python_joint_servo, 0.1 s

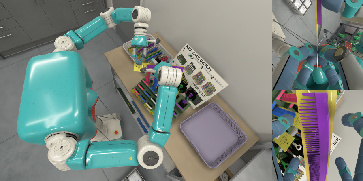R joints 84 32 -36 87 89 -81 42, 505 13 440, 19 68 -71, 83 27 48, 88, tips 0 -50 123, 51 0 123, 0 51 123, -51 0 123. L joints 85 52 -44 95 -54 82 10, 410 68 447, -18 -68 -71, 56 -66 49, 0, tips 0 6 123, 6 0 123, 0 -6 123, -6 0 122. Torso joints 504. Base. Camera 276 -353 981, 14 44 -89, 97 -23 4
right.servo_j([1.469, 0.560, -0.630, 1.511, 1.558, -1.412, 0.741])
right.gripper.move(0.088)
right.move_thumb(0.000, -0.050, 0.123)
right.move_index(0.051, 0.000, 0.123)
right.move_middle(0.000, 0.051, 0.123)
right.move_ring(-0.051, 0.000, 0.123)
left.servo_j([1.485, 0.899, -0.770, 1.664, -0.942, 1.424, 0.181])
left.gripper.move(0.000)
left.move_thumb(0.000, 0.006, 0.123)
left.move_index(0.006, 0.000, 0.123)
left.move_middle(0.000, -0.006, 0.123)
left.move_ring(-0.006, 0.000, 0.122)
torso.move(0.504)
base.move(0.000, 0.000, 0.000)

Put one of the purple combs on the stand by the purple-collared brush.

right.servo_j([1.466, 0.546, -0.640, 1.506, 1.545, -1.400, 0.740])
right.gripper.move(0.078)
right.move_thumb(0.000, -0.044, 0.123)
right.move_index(0.046, 0.000, 0.123)
right.move_middle(0.000, 0.046, 0.123)
right.move_ring(-0.046, 0.000, 0.123)
left.servo_j([1.485, 0.900, -0.770, 1.665, -0.942, 1.423, 0.181])
left.move_thumb(0.000, -0.015, 0.107)
left.move_index(-0.023, 0.000, 0.098)
left.move_middle(0.001, 0.023, 0.100)
left.move_ring(0.022, 0.001, 0.099)
